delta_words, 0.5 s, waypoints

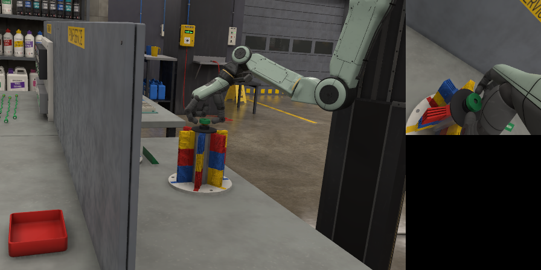R 27 296 1431, -1 100 1, -97 0 -24, 28, tips 22 23 128, 22 89 131, 8 52 89, -13 49 80. Base. Camera 510, 2 23 97, 100 -7 0

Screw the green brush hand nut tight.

R left 2 near 1 ccw 47 tipright 1 close 1t500500500i500501500m500500500r500500500 B500500500
